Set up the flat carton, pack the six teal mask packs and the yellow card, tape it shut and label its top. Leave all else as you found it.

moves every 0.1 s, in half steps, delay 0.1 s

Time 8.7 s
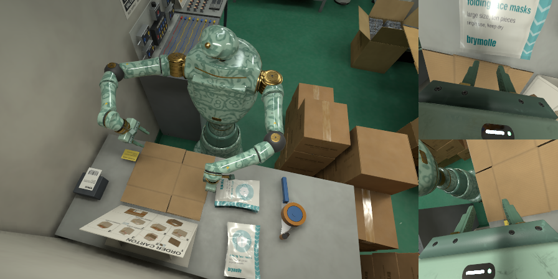C561 R415734383548588503467520408060e380687453 L499768332498600501476501403040e566701360

R475520474524554490500
R475520474524554490500
R473520476523554492500 L500498500
R473520476524554493500
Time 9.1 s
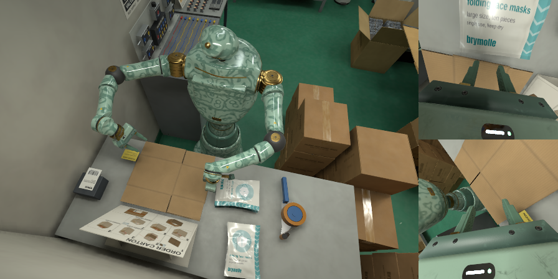C561 R410738377554584498436539433060e380690451 L499768332499600500476500403040e566701360

R472522474526554492500
R473524473526554492500
R472524474524556493500
R471524476524556493500
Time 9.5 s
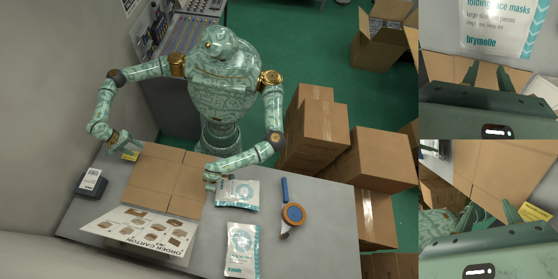C561 R404743372556582492420552471060e381693448 L499768332499600500476500403040e566701360

R468524476524554493500
R469524474524554493500e506506483
R469524474524554493500e507502487
R469526477523556495500
